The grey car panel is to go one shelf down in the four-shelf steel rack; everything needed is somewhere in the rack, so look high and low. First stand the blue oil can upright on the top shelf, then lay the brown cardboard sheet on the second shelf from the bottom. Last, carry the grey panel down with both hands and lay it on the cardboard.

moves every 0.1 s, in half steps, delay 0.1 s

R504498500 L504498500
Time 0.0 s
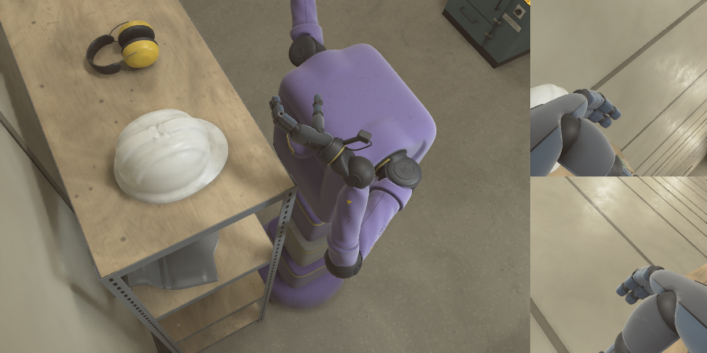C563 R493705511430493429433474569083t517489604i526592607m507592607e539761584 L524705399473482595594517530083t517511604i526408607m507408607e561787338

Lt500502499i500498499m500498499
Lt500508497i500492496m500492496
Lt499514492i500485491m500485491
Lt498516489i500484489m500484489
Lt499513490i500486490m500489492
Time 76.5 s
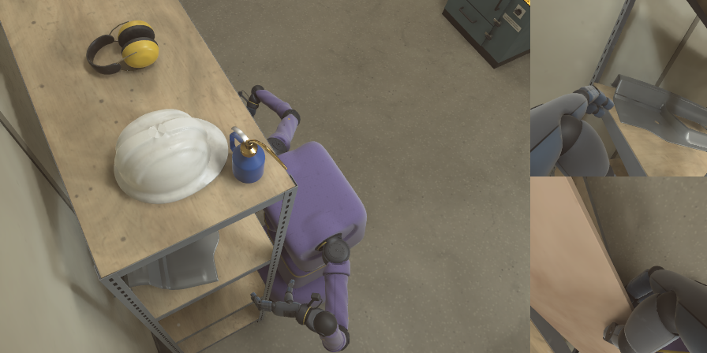C563 R489999590452510413505600508000t517529604i526542605m507542605e551965568 L521873340463537585592504539083t517527594i526392596m507392596e582931312

R502456499e510466504 L503458501e504458509
R502456499e509464505 L500458500e504456509
R501454502e509462505 L500456500e502454510
R501452502499500498500e509462505 L500454500e502454510
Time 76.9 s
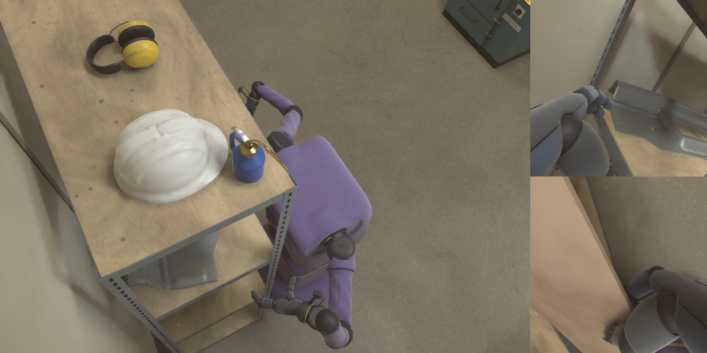C563 R489999590452509413505600508000t517529604i526542605m507542605e554957569 L521865340463537585592504539083t517527594i526392596m507392596e583922314

R500454500e509464505 L502454499e504454509
R502458499e510466504 L502458499e503458507
R503462501e508470503 L500464500e500464506
R503466501e505474502 L500468500e499468507
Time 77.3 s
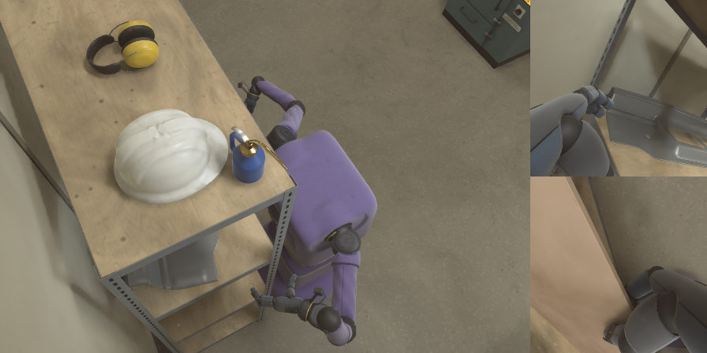C563 R489998590453510413506599508000t517529604i526542605m507542605e556949570 L521856340463537585592504539083t517527594i526392596m507392596e584912316

R500462500e505472502 L500466500e499464509
R500464500e504472500 L502466499e503466507
R502472499500500500500e503474501 L502474499e505470507
R502484499e500484500 L500484500499500498500e502482506
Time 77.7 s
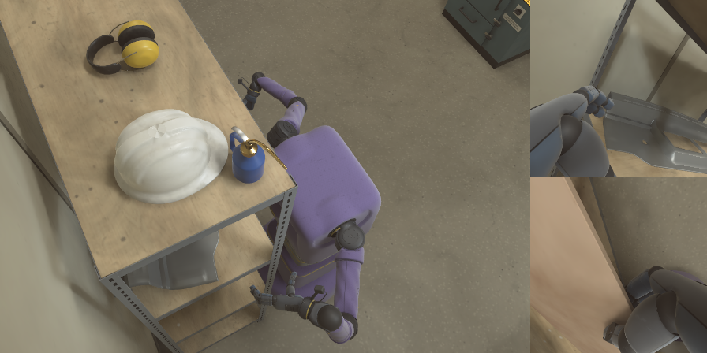C563 R489991590453510413506599508000t517529604i526542605m507542605e557943571 L520849340463537585592504539083t517527594i526392596m507392596e584905317

R503492501e499496498 L500494500
hold
hold
hold
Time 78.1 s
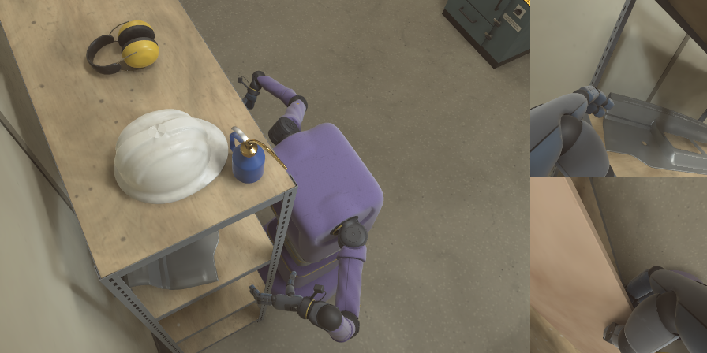C563 R489989590453511413507599508000t517529604i526542605m507543605e557942571 L520848340463538585592503539083t517527594i526392596m507392596e584903318

hold
R491504484496500502500
R481512464494500502500
R472520447494500502500
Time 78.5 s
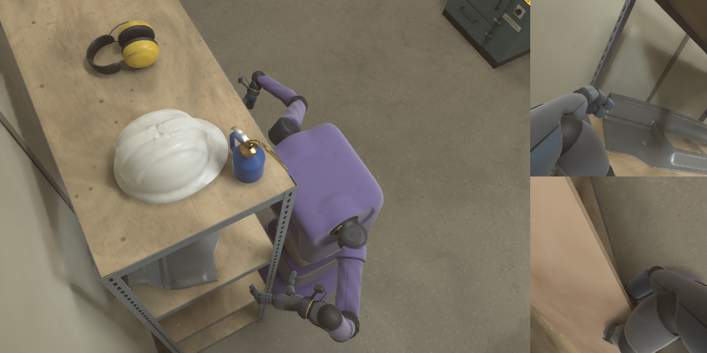C563 R488989589453510413506600508000t517529604i526542605m507543605e557942570 L520847340463538585592503539083t517527594i526392596m507392596e584903318

R468524437493500503500
R462526433490500502500
R461526430490502502500
R462522427493502503500
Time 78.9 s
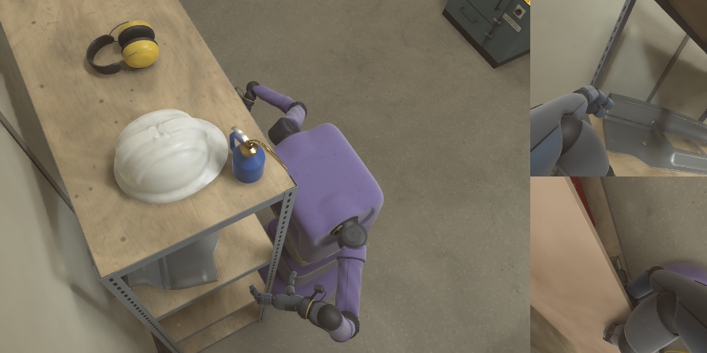C563 R481995576452505412505600503000t517529604i526542605m507542605e556949566 L520847340463538585592503539083t517527594i526392596m507392596e584903318

R462522427494502502500
R462520427494502500500
R462518427494502500500
R462518427494502500500
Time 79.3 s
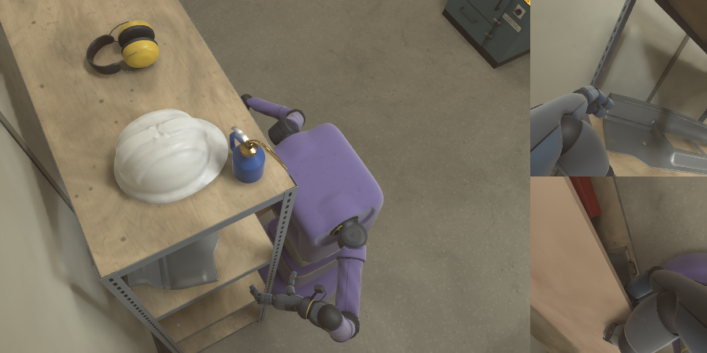C563 R472999560451500413504600498000t517529604i526542605m507543605e555955560 L520847340463538585592503539083t517527594i526392596m507392596e584902318

R462518427494502500500
R461518425496502500500
R460518428496502500500
R460522428493502499500
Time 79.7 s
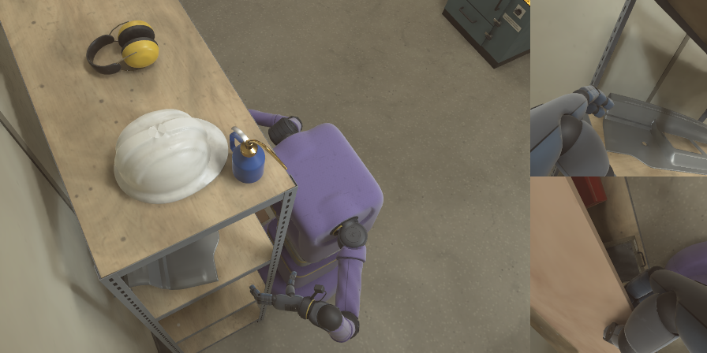C563 R463999544450497413504600495000t517529604i526542605m507542605e552961554 L520847340463538585592503539083t517527594i526392596m507392596e584902318

R462528429
R465538436496502500500
R470548447496502500500
R480560467497502497500
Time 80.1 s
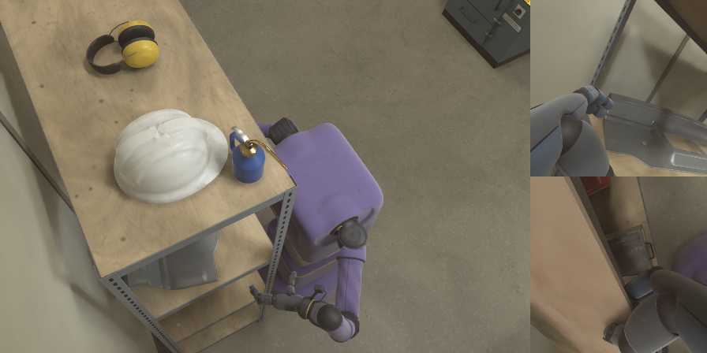C563 R455999529449495414505600491000t517529604i526542605m507543605e546967548 L520847340463538585592503539083t517527594i526392596m507392596e584902318

R490564487
R497554499499500498500
R498538501
R500520500
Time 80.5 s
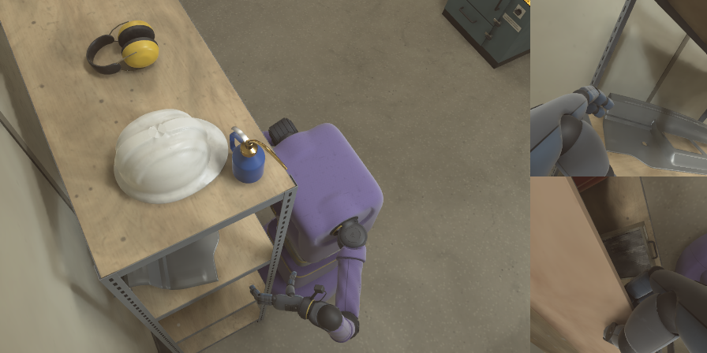C563 R452999524448494415506599490000t517529604i526542605m507542605e539971543 L520847340463538585592503539083t517527594i526392596m507392596e584902318

R500504500499500498500
R503498501
hold
hold
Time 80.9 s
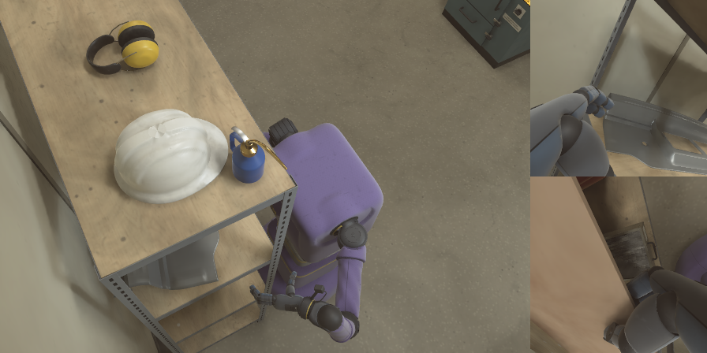C563 R451999524449495414507599490000t517529604i526543605m507543605e537971542 L520847340463538585592503539083t517527594i526392596m507392596e584902318

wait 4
R503496503t502517493i500490495m500496498
Rt499500500i500499500m500499500
R504494505t500498500i500502500m500502500
R502494506t500496500i500504500m500504500
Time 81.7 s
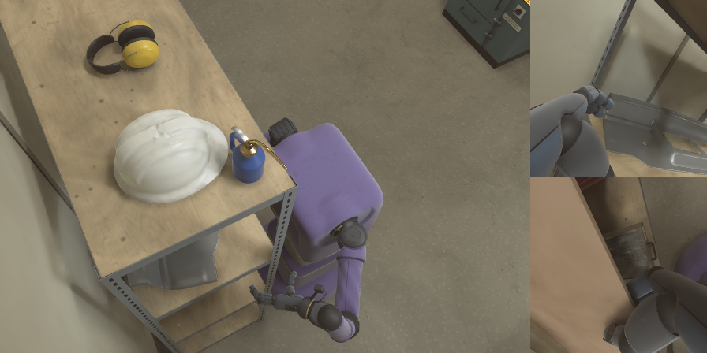C563 R452999524448495414507599490000t517528604i526543605m507543605e537971543 L520847340463538585592503539083t517527594i526392596m507392596e584902318

R503494507t500491500i500515500m500513500
R506494509t500478500i500525501m500526500
R509494511t500481501i500525501m500533499
R510494513t500488500m500528497
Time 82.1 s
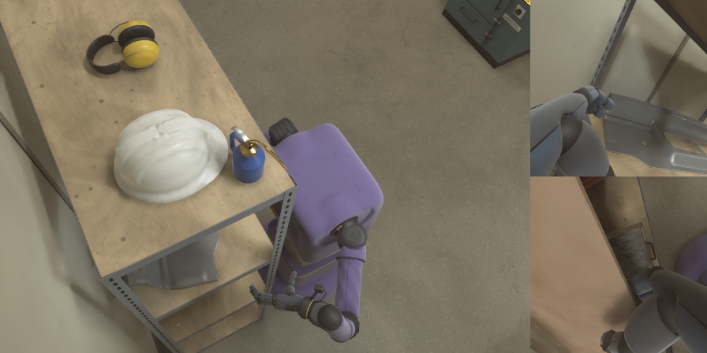C563 R452999526448495415507599490022t516519605i526556606m507556606e538971543 L520847340463538585592503539083t517527594i526392596m507392596e584902318

R510496513t500496500i500507500m500520496
R510496515m500504499
R513498521m500498501
R516498528m500496501
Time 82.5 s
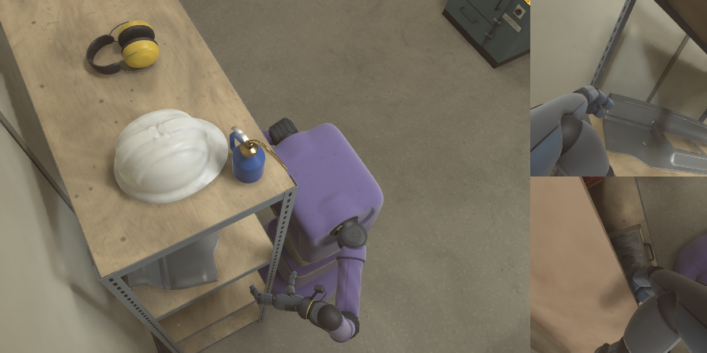C563 R454999529448495414507599489056t516506605i526578605m507578605e539970544 L520847340463538585592503539083t517527594i526392596m507392596e584902318

R522498538m500497501
R528498547
R533494556
R536488557
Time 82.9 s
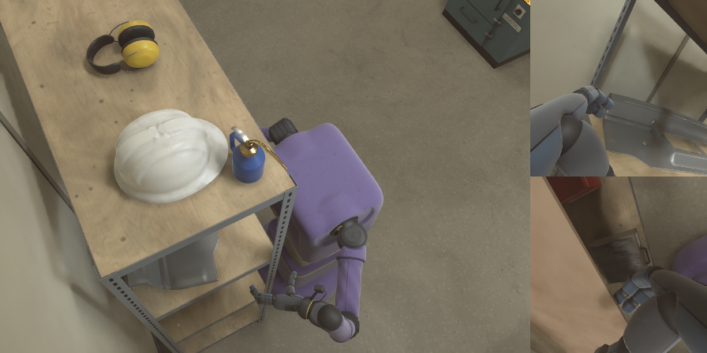C563 R459999536448495415507599490052t516506605i526574607m507574607e540968547 L520847340463538585592503539083t517527594i526392596m507392596e584902318

R532486552
R525488540
R515492522
R506496509
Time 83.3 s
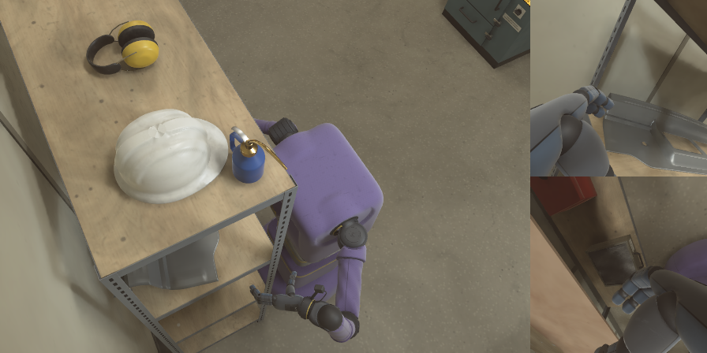C563 R465999547448495415507599489052t516506605i526574607m507574607e543965552 L520847340463538585592503539083t517527594i526392596m507392596e584902318

hold
hold
hold
R502494499 L503492501
R500486500e499490498 L505484502e499490503
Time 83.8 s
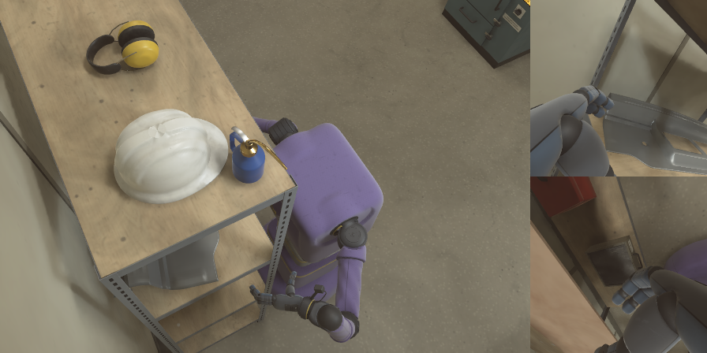C563 R466999548448495415507599489052t516506605i526574607m507574607e543965552 L520847340463538585592503539083t517527594i526392596m507392596e584902318

R500478500e499480498 L505476502e500480504
R502470499501500502500e499472498 L505468502e502472506
R503464501e500466500 L503462501e502464506
R501454502e503460501 L503456501e501458508
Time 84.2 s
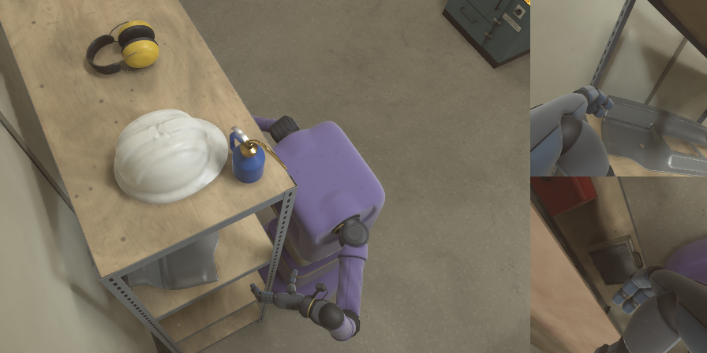C563 R466999548448494415507599490052t516506605i526574607m507574607e544961552 L520843340463538585592504539083t517527594i526392596m507392596e584898318

R500448500e506458504 L503450503e499452507
R502446499e508458503 L503444503e497450508
R502448499e505458502 L501446502501500502500e497450508
R503450501e503458503 L501450502e500452506
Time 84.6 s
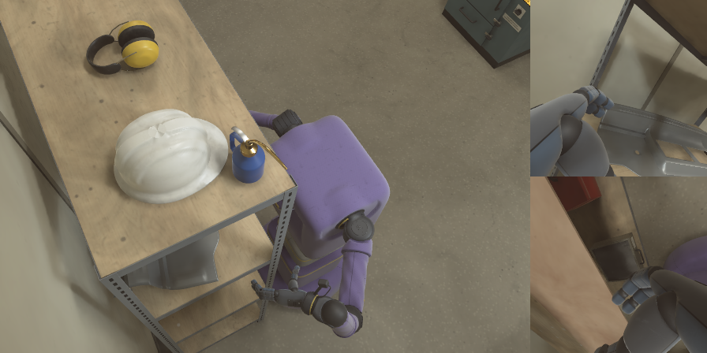C563 R466999548448494415506599490052t516506605i526574607m507574607e545952552 L521832340463538585592503539083t517527594i526392596m507392596e584888320

R503454501e501458502 L503454501e502456506
R501456502e499458503 L503456501e500456506
R500456500e499460503 L503456501e500456506
R502454499e503460501 L501454502e500454506
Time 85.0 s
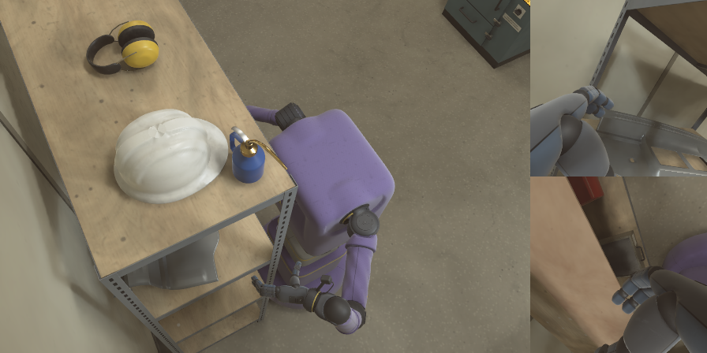C563 R466999548448495415506599490052t516506605i526574607m507574607e546943553 L521822340463537585592504539083t517527594i526392596m507392596e584878321

R503456501e501460502 L503456501e500456506
R503456501e501460502 L503456501e500456504
R501456502e498460501 L503456501e500456504
R501458502e498460501 L503458501e502458504
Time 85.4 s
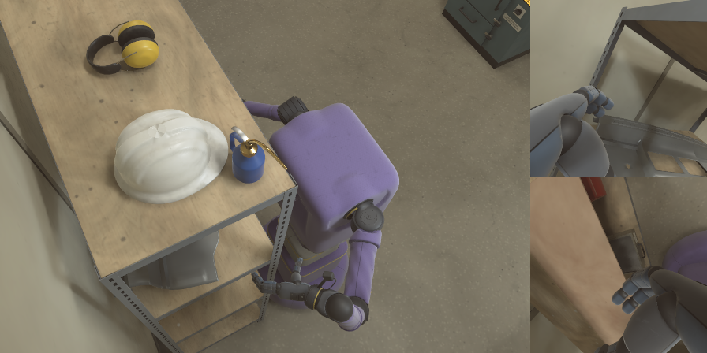C563 R466989548448494415506599490052t516506605i526574607m507574607e546934553 L521813340463537585592504539083t517527594i526392596m507392596e585868322

R503456501e501460502 L503456501e500456504
R502456499e500460500 L501456502e500456504
R502456499e500458500 L501456502e498456505
R500454500e500458500 L503456501e498456505
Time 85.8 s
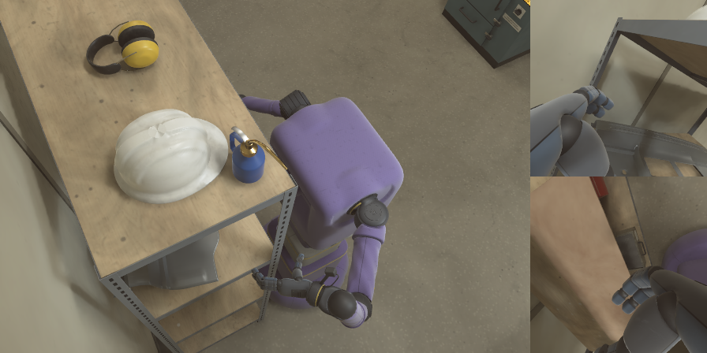C563 R466980548448495415506599490052t516506605i526574607m507574607e546926553 L520804340463537585592504539083t517527594i526392596m507392596e585859323

R501456502e498458501 L503456501e500456504
R501456502e498458501 L503456501e502456504
R503458501e500458500 L503458501e499456503
R503454501e501458502 L503454501e497454503
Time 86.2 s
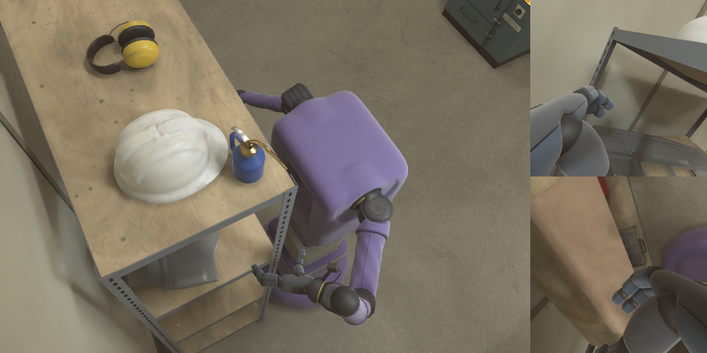C563 R466971548448494415506599490052t516506605i526574607m507574607e546917553 L520795340463537585592504539083t517527594i526392596m507392596e585850324

R503454501e500458500 L503456501e499456503
R502456499e500458500 L503456501e499456503
R502458499e497458499 L503456501e499456503
R501456502e498458501 L503454501e497454503
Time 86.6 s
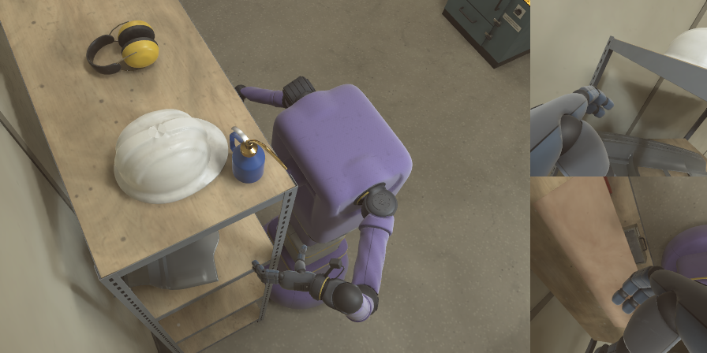C563 R466962548448494415506599490052t516506605i526574607m507574607e547907554 L520786340463537585592504539083t517527594i526392596m507392596e585840325

R501454502e500460500 L503454501499500498500e497456503
R503456501e499460498 L503458501e497458503
R503462501e495460498 L503464501500500500500e501464502
R502468499e490460497 L503468501e503470501
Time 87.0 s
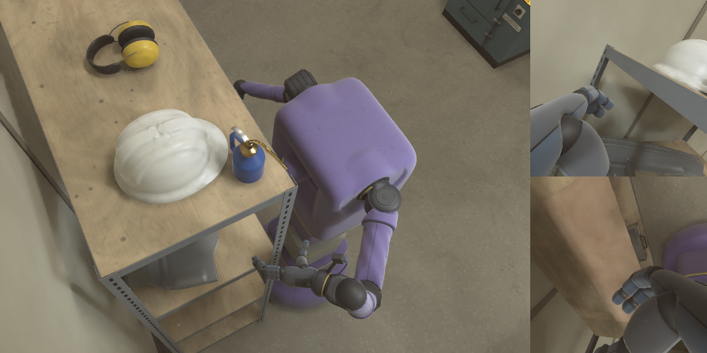C563 R466953548448495415506599490052t516506605i526574607m507574607e547899553 L520777340463538585592503539083t517527594i526392596m507392596e584831325

R502476499e493472499 L503476501e500478500
R501486502e497486499 L503486501
Re500498500
R503494501 L503494501
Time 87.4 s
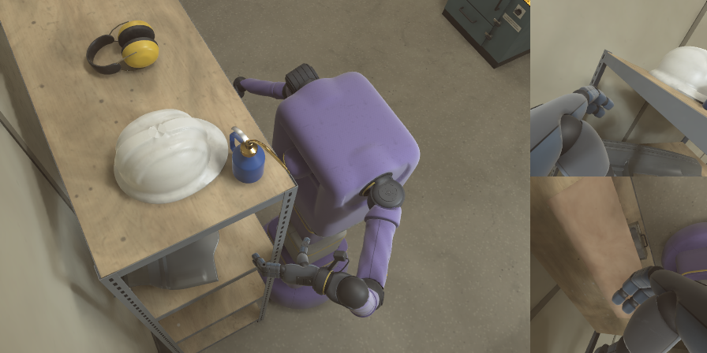C563 R466949548448495415506599490052t516506605i526574607m507574607e545892553 L520772340463537585592503539083t517527594i526392596m507392596e585826325

hold
hold
hold
R498480505512502502500t500493500i500507500m500507500
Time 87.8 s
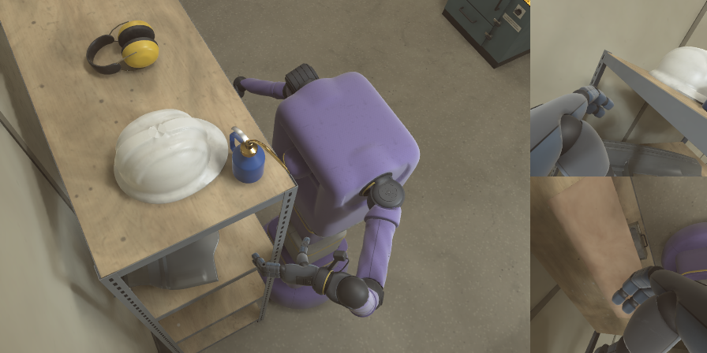C563 R466948548448495415506599490052t516506605i526574607m507574607e546893553 L520772340463537585592503539083t517527594i526392596m507392596e584826325

R496460510526502505500
R495442515538504508500
R496432517544506508500
R494428517549506508500
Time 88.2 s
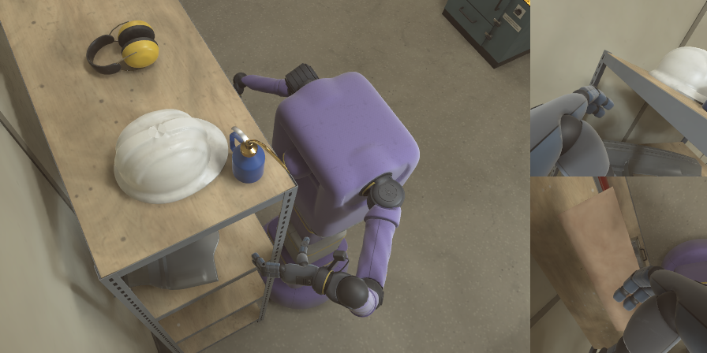C563 R465942550447507415503600507064t516500605i526580607m507580607e553891555 L520772340463537585592503539083t517527594i526392596m507392596e584826325

R492426516549506510500
R492426516550504512500
R493428514550504512500
R492428512550506512500
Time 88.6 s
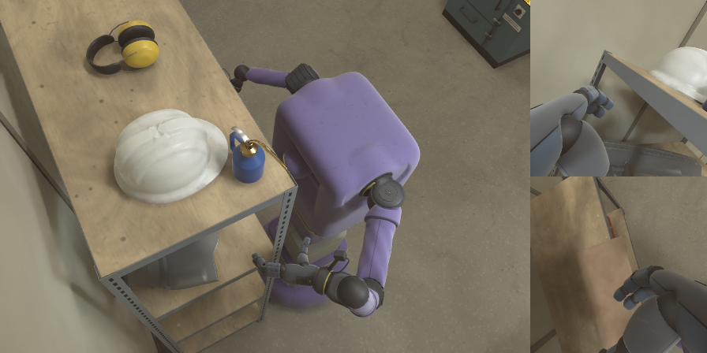C563 R463927554443534425498590543066t516499605i526581607m507581607e563885560 L520772340463537585592503539083t517527594i526392596m507392596e584826325

R489426511551506514500
R488424507550504516500
R486424502547504520500
R481424495544504523500
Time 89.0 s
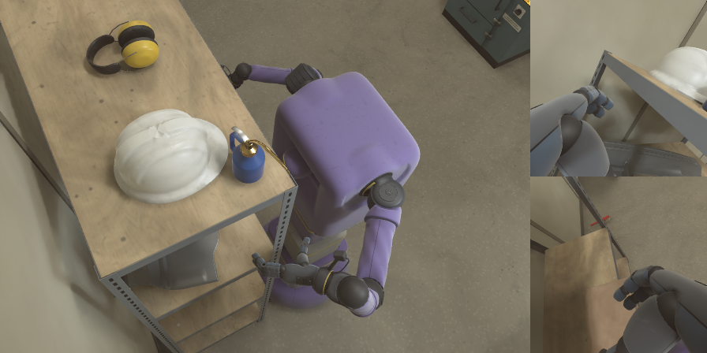C563 R460912556436553444492568573066t516499605i526581607m507581607e565883562 L520772340463537585592503539083t517527594i526392596m507392596e584826325

R478426488544502528500
R475426480543500530500
R471426475540498534500e482518482
R468428470537496537500e481518480
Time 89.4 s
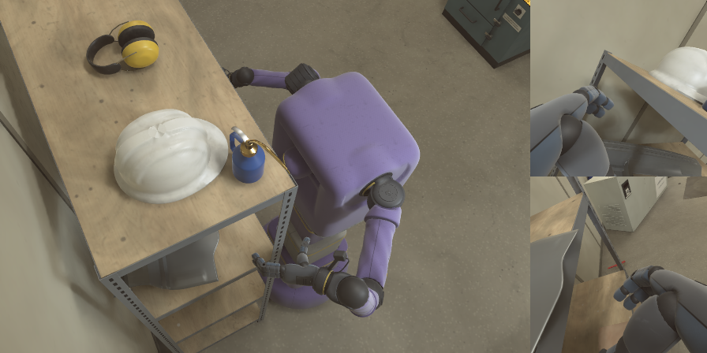C563 R454897554425555463483538591066t516499605i526581607m507581607e563886559 L520772339463537585592503539083t517527594i526392596m507392596e584826325

R467430466536496540500e481522473
R468432463534494540500e476524469
R467434462534494540500e476524469
R468438463534492540500
